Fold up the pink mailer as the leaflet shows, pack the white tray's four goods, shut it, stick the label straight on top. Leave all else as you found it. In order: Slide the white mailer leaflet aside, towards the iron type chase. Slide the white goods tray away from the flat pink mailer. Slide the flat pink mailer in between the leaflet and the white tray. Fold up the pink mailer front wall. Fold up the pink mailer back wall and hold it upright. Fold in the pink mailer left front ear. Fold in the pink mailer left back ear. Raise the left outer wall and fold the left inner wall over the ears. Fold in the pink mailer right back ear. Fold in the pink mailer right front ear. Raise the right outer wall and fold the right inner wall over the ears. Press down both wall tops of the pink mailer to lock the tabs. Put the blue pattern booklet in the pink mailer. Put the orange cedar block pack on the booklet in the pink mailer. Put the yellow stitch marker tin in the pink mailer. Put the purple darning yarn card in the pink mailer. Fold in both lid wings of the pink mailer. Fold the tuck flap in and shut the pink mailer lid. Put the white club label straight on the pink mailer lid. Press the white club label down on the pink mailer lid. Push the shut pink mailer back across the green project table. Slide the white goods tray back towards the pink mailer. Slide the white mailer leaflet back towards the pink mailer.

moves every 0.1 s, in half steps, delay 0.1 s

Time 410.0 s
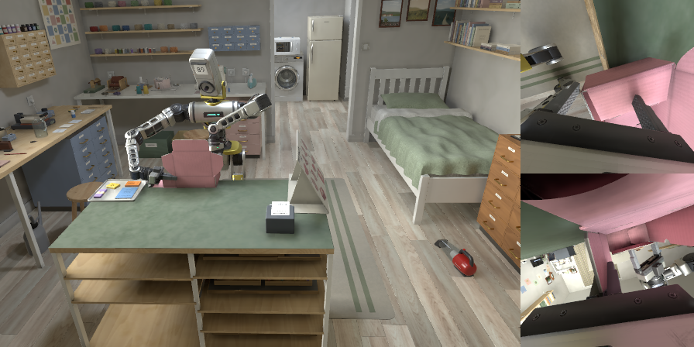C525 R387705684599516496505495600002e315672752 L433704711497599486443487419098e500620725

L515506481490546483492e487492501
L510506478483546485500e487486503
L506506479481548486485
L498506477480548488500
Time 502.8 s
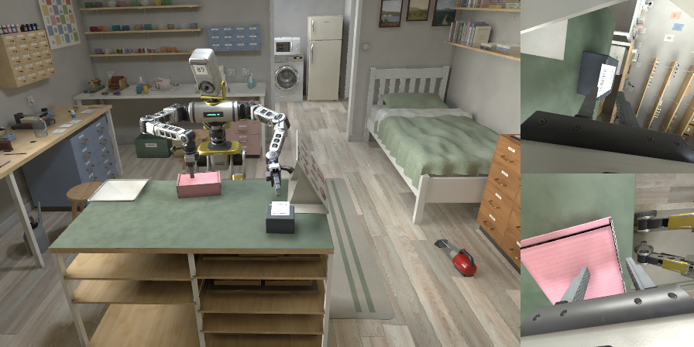C525 R406701688498599514489486598065e348643721 L516695612510537408497407463033e523651729

R492460492500500500497 L506528462
R485460487498500499491 L505524466500500500496
R477470479 L505518474502500501500
R471480476498500499486 L503512480502500501474
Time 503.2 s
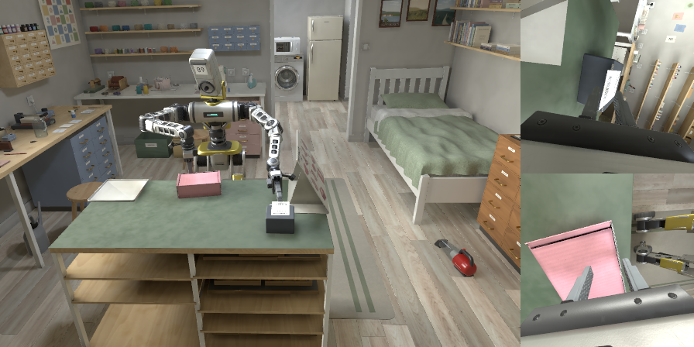C525 R404694686498599513489487599053e347640722 L517700605510537408497407462026e510656723

R460478464 L500496484498500499500
R447472452496500499483 L499486489
R438470439496500501500 L497508495
R434466438496500501486 L498506499
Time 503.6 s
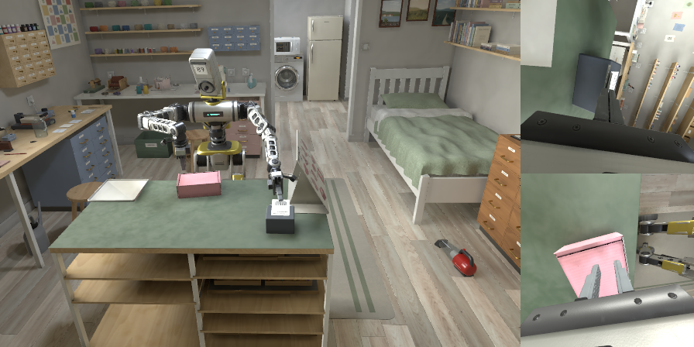C525 R394688677499599511489489599022e345638723 L517699602510536407497407463000e505656721

R434464440496500501500 Le506506502
R434466440496500501493
R445472452496500499500
R463480467496500499500
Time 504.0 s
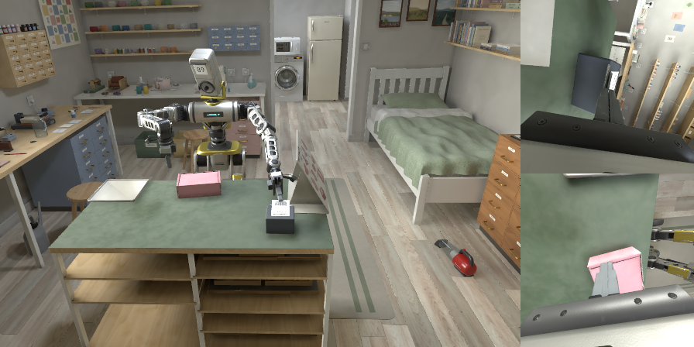C525 R379681664499600508489492599000e347635723 L517699602510536407497407463000e505657721

R481490480
R490496491
hold
hold
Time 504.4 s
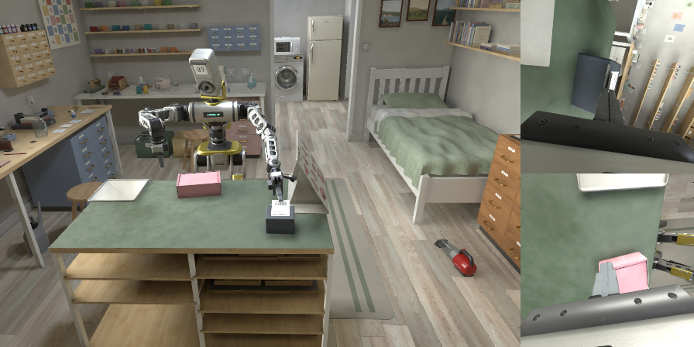C525 R376678661500600507489493599000e348634722 L517699602510536407497407463000e505657721

R501502498
hold
hold
L498494499
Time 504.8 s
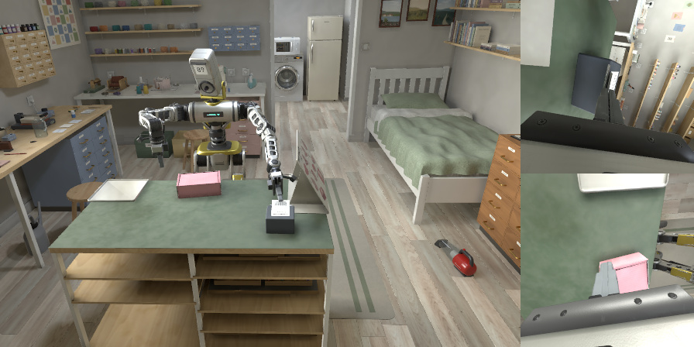C525 R375678661499600507489493599000e348634722 L517699602510536407497407463000e505657721

L497478495
L498466493
L500466494e494482498
Re498492501 L502468492e502494501
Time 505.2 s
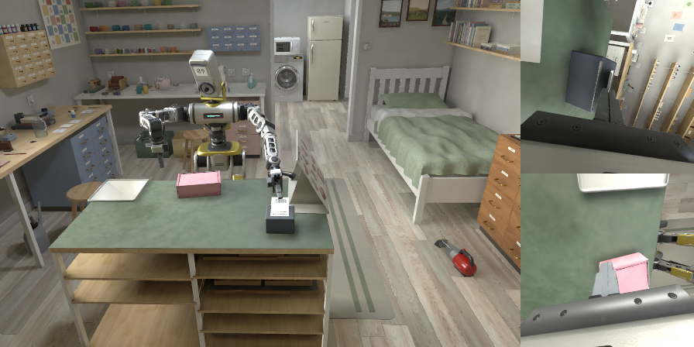C525 R376678660500600507489493599000e348635722 L517693601510536407497407463000e504652720

Re498498501 L502470494e506504502
L502458494e511492505
R500500500 L497426495506500502500e521466506
L492422508508500502500e530444510
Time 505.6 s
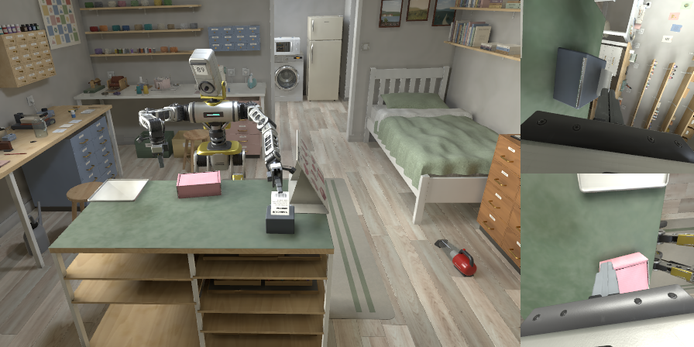C525 R376679661499600507489493599000e348634722 L517683600511538408498408462000e507648721

L485454531510500503500e548428522
L487482546512498503500e558440531
L488490551513498506500e554456531
L480488565517498507500e560464539
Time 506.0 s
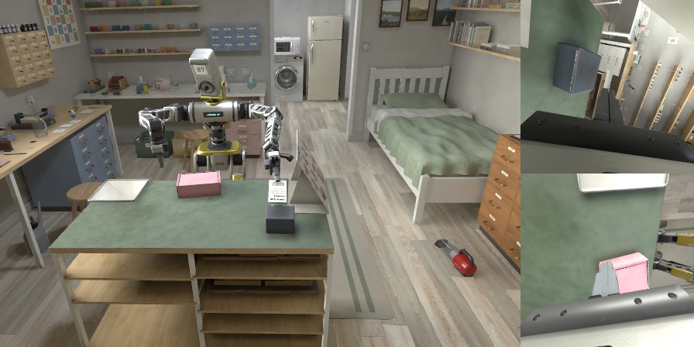C525 R376679661499600507489493599000e348634722 L514675608510546412501411454000e518635727

L470490587523496508500e566468547
L466492601524496511500e560464552
L465496604526496511500e550464551
L464498606528496510500e541470547
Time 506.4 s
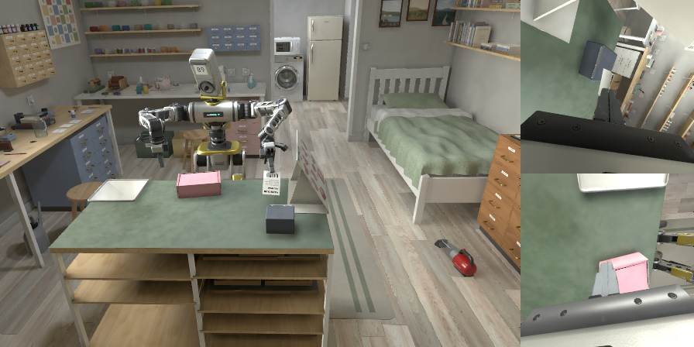C525 R376678661500600507489493599000e348634722 L507673629509560421509420440000e531628737

L464498606528496510500e534474543
L462498606526496509500e527476539
L459498605526496509500e521478535
L451498601523496508500e513480527
